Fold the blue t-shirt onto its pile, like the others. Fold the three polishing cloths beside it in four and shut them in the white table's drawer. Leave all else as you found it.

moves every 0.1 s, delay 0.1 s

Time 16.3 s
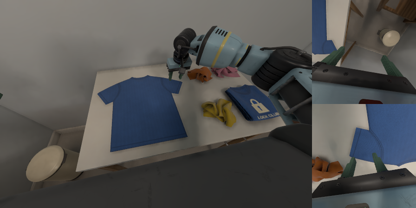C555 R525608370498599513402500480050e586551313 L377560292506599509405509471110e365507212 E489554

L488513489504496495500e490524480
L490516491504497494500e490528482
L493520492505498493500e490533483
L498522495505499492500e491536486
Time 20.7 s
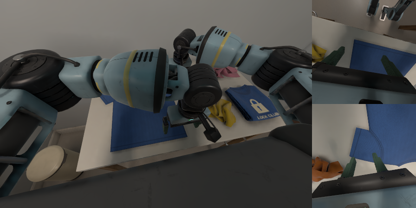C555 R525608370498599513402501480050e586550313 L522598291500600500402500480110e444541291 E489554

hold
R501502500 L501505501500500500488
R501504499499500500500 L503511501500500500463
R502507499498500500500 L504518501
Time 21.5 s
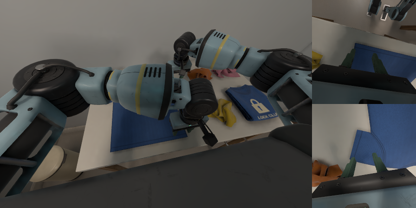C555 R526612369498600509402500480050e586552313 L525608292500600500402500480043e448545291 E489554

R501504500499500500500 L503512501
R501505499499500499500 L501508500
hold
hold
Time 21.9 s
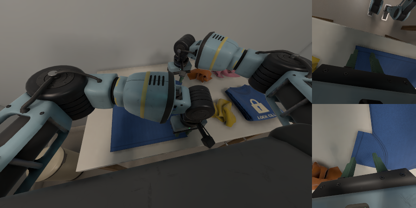C555 R527614369498600507402500480050e585553313 L526614292500600500402500480035e449549291 E489554

hold
R500501500 L500501500
R500502500 L500502500
R500503500 L500503500
R500504500 L500503500
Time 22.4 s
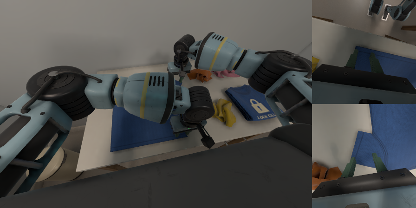C555 R527614369499600507402500480050e585553313 L526614292500600500402500480035e449549291 E489554

R500504500 L500503500
R500503500 L500503500
R500503500 L500503500
R500503501 L500503500
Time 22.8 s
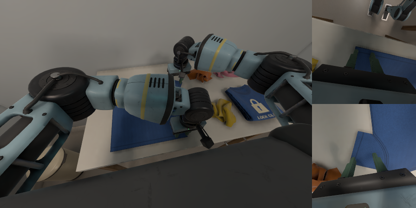C555 R527616369498600507402500480050e585554313 L526615292500600500402500480035e449550291 E489554

R500503501 L500503500
R500503500 L500502500
R500503500 L500502500
R500503500 L500503500
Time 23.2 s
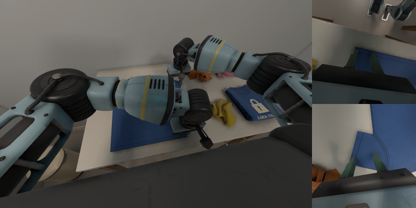C555 R527617369499600507402500480050e585554313 L526617292500600500402500480035e449551291 E489554

R500503500
L500501500
hold
hold
hold
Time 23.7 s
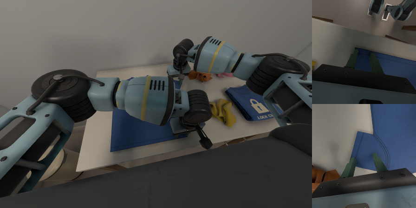C555 R527618369499600507402500480050e585555313 L526617292500600500402500480035e449551291 E489554

hold
R500502500 L500502500
R500503501 L500503500
R500504501 L500503500
R500503500 L500503500
R500503500 L500503500
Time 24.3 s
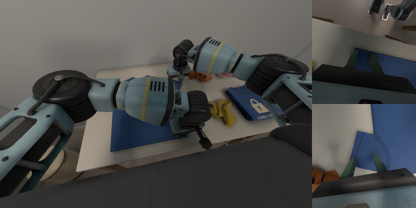C555 R527619369499600507402500480050e584555313 L526618292500600500402500480035e450552291 E489554

R500503500 L500503500
R500504500
R500504500
R500504500
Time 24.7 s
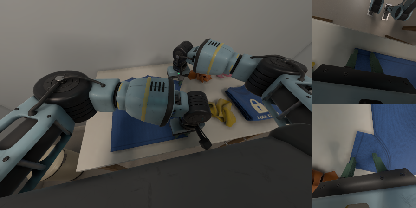C555 R527620369498600507402500480050e584556313 L526619292500600500402500480035e450552291 E489554

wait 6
R499504500500500500492 L500503500500500500496
R498503500 L499503500
R497503500500500500490 L498503500500500500495
R497504500 L497503500
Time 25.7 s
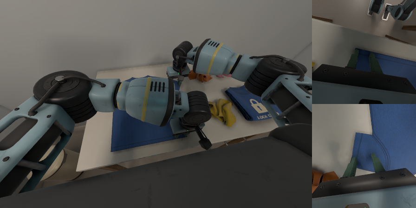C555 R526620369498600507402500480042e584556313 L526619292500600500402500480031e450552291 E489554

R497503499500500500492 L497503500500500500496
R496503499 L497503499
R496504499499500500495 L497503500500500500496
R496504499 L497503500
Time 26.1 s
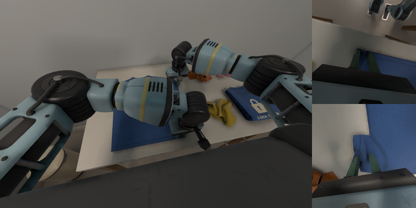C555 R525620369498600508402500480030e583556313 L525619292500600500402500480023e449552291 E489554

R496503499500500500493 L497503500500500500496
R496504499 L497503500
R496504500500500500494 L497503500500500500496
R496504499 L496503500
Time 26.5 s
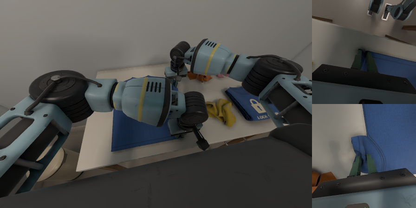C555 R524620369498600507402500480018e582556314 L524619292500600500402500480015e447552291 E489554

R497503499500500500496 L497503500499500500497
R496503499 L497503500
R497504500500500500495 L497503500500500500495
R497504500 L496503500
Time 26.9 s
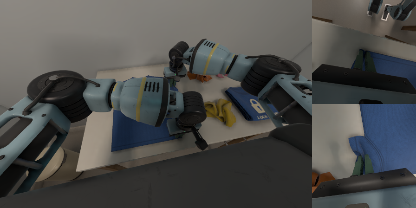C555 R522620368498600508402500480007e581556314 L523619292501600500402500480008e446552291 E489554

hold
R498503500
hold
hold
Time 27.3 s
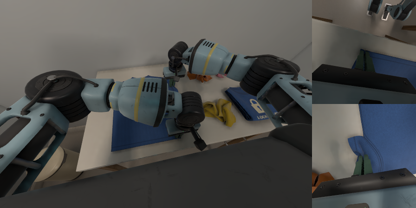C555 R521620368498600508402500480004e581556314 L522619292501600500402501480004e445552291 E489554

L499504500500500501500
hold
hold
R498500500500500499500 L498502500500500499500
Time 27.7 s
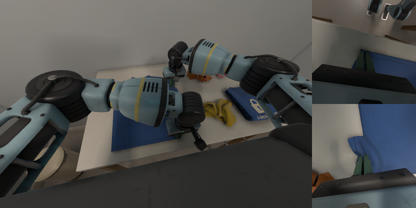C555 R521620368498600508402500480004e581556314 L522619292500600500402500480004e446552291 E489554

R497495500501500499500 L498500500500500497500
R495489499502500498500 L497498499501500495500
R493484499503500497500 L496496499501500494500
R491483498503500496500 L497495499501500493500
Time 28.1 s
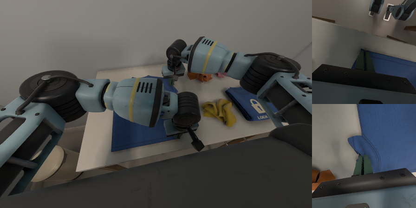C555 R520617368501600510402503480004e580555314 L521618291506600501402506480004e442552291 E489554

R490484498503501496500 L496494499501500493500
R489486498502500497500 L496494499501500493500
R488486498502500497500 L496494499502500494500
R488487497503500496500 L495495499502500494500
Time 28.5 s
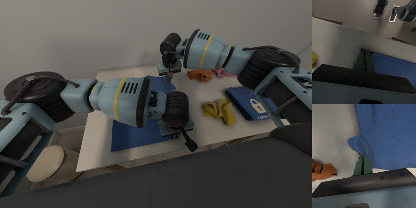C555 R515610367506599513402508481004e576551315 L520615291516599503403517481004e435553291 E489554

R486488497503500497500 L495496499501500494500
R485490497502500497500 L494496499501500494500
R485492497503500497500 L494496499501500494500
R484492497503500497500 L494497499501500493500
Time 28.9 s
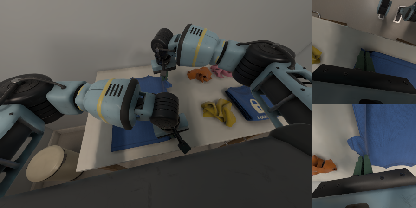C555 R509605366511598518403514481004e570548316 L517613290525597505405526481004e427554290 E489554

R483493497503501497500 L494497498501500493500
R483495497502500497500 L494497499501500494500
R483496497502500497500 L494498499501500494500
R483498497503500496500 L493499499501500494500e482503495
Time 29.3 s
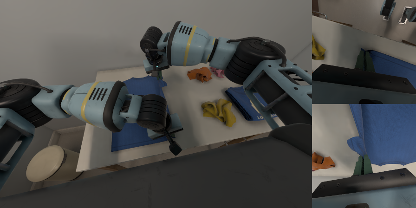C555 R502602364515597521403519482004e563546317 L514612290535594507408535482004e419556289 E489554

R482500496503500496500 L493500498501500494500e482503494
R482501496503500497500 L493501498501500494500e482506493
R482502497503500497500 L493500498501500493500e482507492
R483504497503500497500 L494501499501500493500
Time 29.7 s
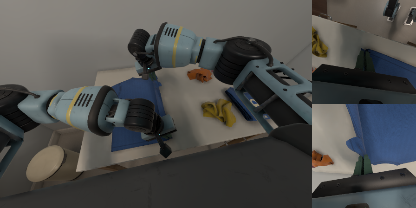C555 R494602363520595526405525483004e554545316 L511612289543590508412544482004e412557286 E489554

R483503497503500497500 L494500499502500493500
R484505497503500497500 L494501499502500493500
R485508497503501496500 L494502498501499493500
R486511497503501496500 L494503498501500494500
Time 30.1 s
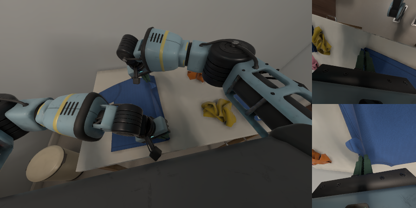C555 R486604361525592530406530485004e545546315 L509612289553584511417554483004e403561282 E489554

R486512497503500497500 L495504499501500494500
R488513498503499497500 L496505499501500493500
R489514498503500496500 L496505499502500492500
R490515498503500496500 L496505500502500492500
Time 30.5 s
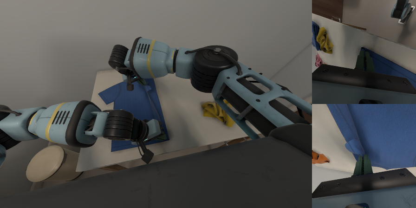C555 R480610360530589533408536486004e536548312 L506614288561578512423562484004e397566277 E489554

R491514499503500497500 L496505499501500493500
R495513499503500498500 L498504499501500495500
R497509499502500498500 L499503500501500496500
R498505500
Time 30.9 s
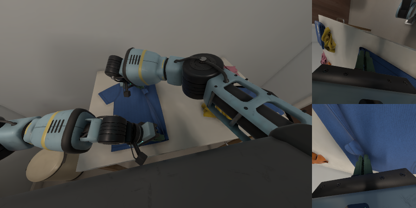C555 R477616359534586537409541488004e529552309 L505616288568572514429569486004e392571272 E489554

hold
hold
hold
R502499500500500500510 L501499500500500500510
R503498500500500500520 L501497500500500500515
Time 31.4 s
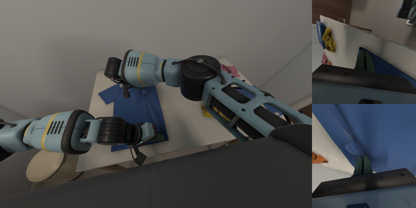C555 R477616359535586537410541488004e527553308 L505616288569571514430570486004e391572271 E489554

R504497501 L502496500
R504496501500500500508 L502496500500500500507
R503496500 L502495501e502495503
R503497500 L501497501e502495503
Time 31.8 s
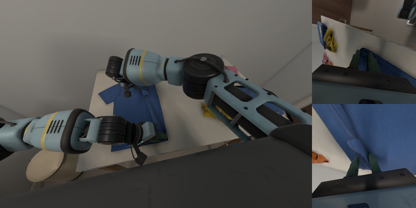C555 R478615359535586537410541488032e530552309 L506614288569571514430571486026e391571271 E489554

L501499500
hold
hold
hold
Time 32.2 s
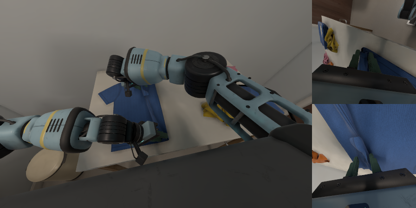C555 R479614359534586537410541488032e531552310 L506613288569571514430570486026e392570272 E489554

R493500499 L494500499
R485499497 L487499498
R478498494499500502500 L478498496
R475495493499499505503 L473496496500500500504
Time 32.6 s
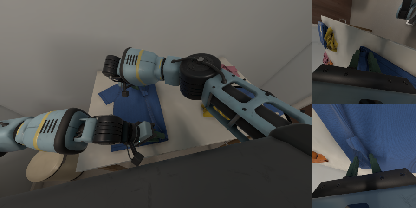C555 R475614358534586537410541488032e527552308 L502613287569571514430570486026e389569270 E489554

R478488492498498509500 L472491499
R484481491497498512500 L473487501500500501506e477478484
R492482491496499510500 L476488503499500505500
R497487491495500507500 L478490505498500510503
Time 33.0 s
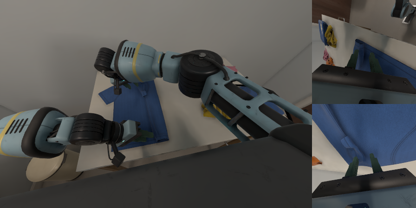C555 R466608355521592534405527485035e526549308 L490609287568572514429569486032e379563263 E489554

R500488491494500505500 L477491509497500513500
R502488489493500504500 L474490512497500515500
R502489487493500503500 L473490514497500514500
R502489487494500503500 L473490516497500513504
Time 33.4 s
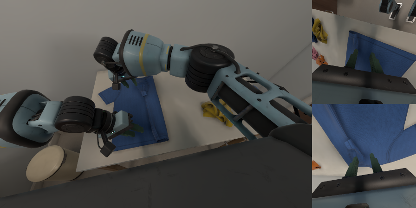C555 R467603350514596526403519483035e531547310 L479604291552584511417554483035e377552263 E489554

R502489486495500503500 L472489517497500512500
R503489486495500503500 L473489517498500510500e499481499
R503489486495500502500 L473490517498500509500
R503489487495500502500 L473490517498500509504
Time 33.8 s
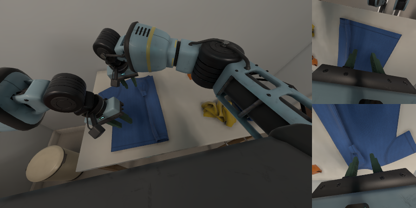C555 R468597344510598518403513482035e536545312 L467599298538592508410538481039e376543263 E489554

R502489487496500502500 L473490518499500509500
R502490486496500502500 L473490518499500509500
R502490486496500502500 L473490518498500509500
R503490486496500502500 L473490517498500508503
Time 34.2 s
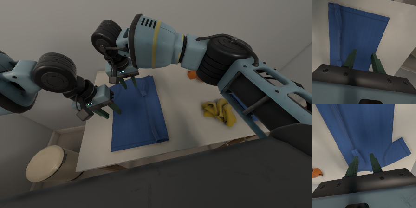C555 R469592338506599512402509481035e540543313 L455594306525597505405525480043e376538262 E489554

R503490486496500502500 L473490517499500508500
R502490486496500502500 L473490517499500508500e503488501
R503489486497500502500 L473490517498500508500
R503490486496500501500 L473490518498500507503
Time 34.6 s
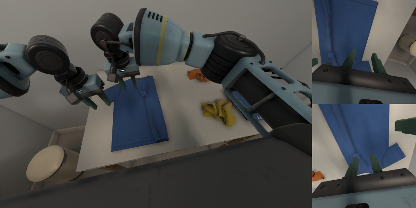C555 R470588332503600506402504480035e543543314 L443590314513599503403514480046e376535262 E489554

R503491486496500501500 L473492517499500507500
R502489487497500502500 L474490517499500507500
R502492490497500502500 L479492514499500506500
R502494493 L486495510500500505500
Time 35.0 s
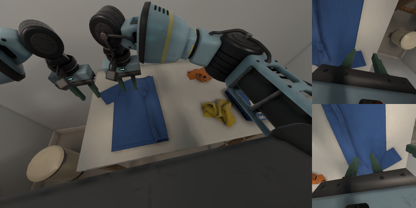C555 R471584326501600501402501480035e546542315 L431586322503600500402503480049e378532263 E489554

R501497496 L492497505500500503500
hold
hold
hold
hold
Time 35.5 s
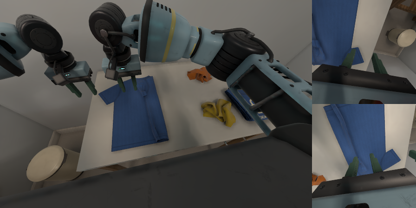C555 R471583325500600500402500480035e547541315 L428585323500600500402500480049e379531264 E489554

R503504506 L499501501
R506509513501500500495 L497501502
R510515520502500501500 L496502503501500500500
R513518526503500501492 L495502503501500500497
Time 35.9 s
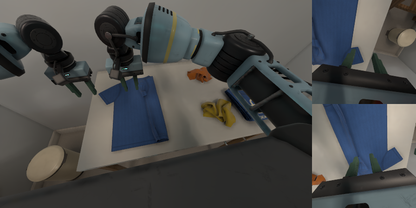C555 R473586329500600501402500480030e548542315 L427585324500600500402500480049e379531264 E489554

R514519528503500501500 L495502504
R514519528503500501494 L494502504501500500496
R513520528504500500500 L494502504
R513520528504500500493 L493502505501500500500
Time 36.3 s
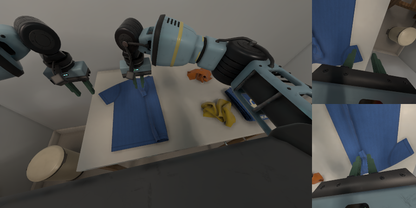C555 R479594341499600506402500480019e554546316 L425586325500600502402500480045e378532264 E489554

R513520527504500501500 L493502506502501500500
R513521526505500501495 L492503506502501500494
R512524525506500501500 L490503507502500501500
R509526523505500501500 L487504508502500501494
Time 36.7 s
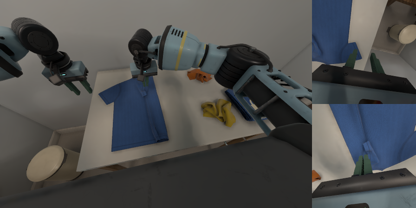C555 R485604353498599513402500480003e557550316 L421587328500600504402500480039e377533263 E489554

R507529519503500501500 L483505511502500500500e498500498
R505530515 L480506513502500500495
R503524510 L481505513502500501500
R501514506 L485504510502500501500
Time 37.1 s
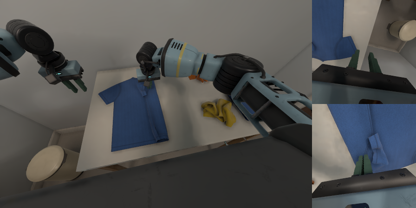C555 R488616360497599516402500480003e558556316 L414589333499600507402500480028e376533262 E489554

R501507502 L491502505
R500502500 L497501502
hold
hold
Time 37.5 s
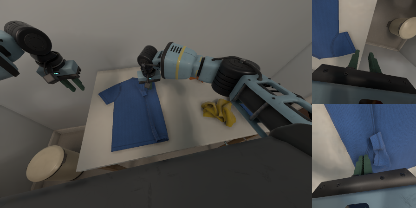C555 R488619361497599516402500480003e558558316 L411590335498600508402500481028e376534262 E489554

R496500499
R492500498
R488500498
R485499498
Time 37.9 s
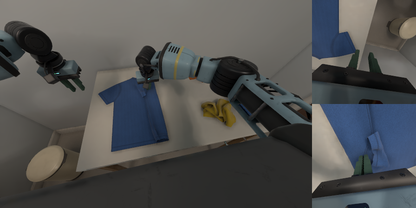C555 R486619361497599516402500480003e556558315 L411590335498600508402500481028e376534262 E489554

R483499498
R483500497
R484500497
R484500498
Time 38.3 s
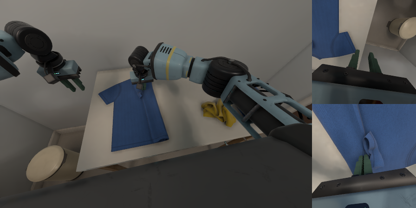C555 R478619360497599516402500480003e549558315 L411590335498600508402500480028e376534262 E489554

R483499498
R483499497501500500500
R483500497
R484500497
